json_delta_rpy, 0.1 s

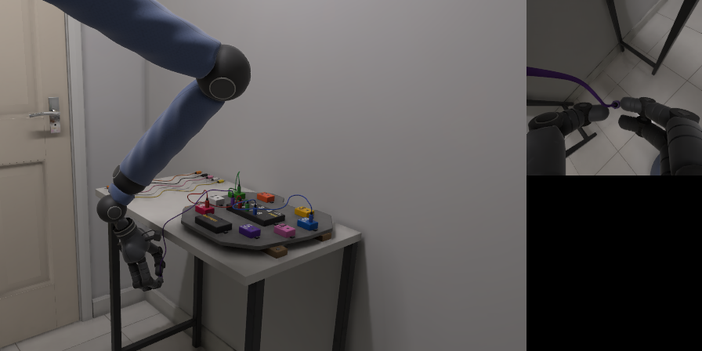R 551 -338 663, 37 -30 -88, -90 -33 -27, 14, tips 0 -19 158, 15 18 160, -15 17 160. Base. Camera -452 -1096 1335, 88 39 -27, 42 -91 6

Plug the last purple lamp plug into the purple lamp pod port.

{"arm": {"position": {"x": 0.7, "y": -0.9, "z": -0.3}, "grip": 0.10}}
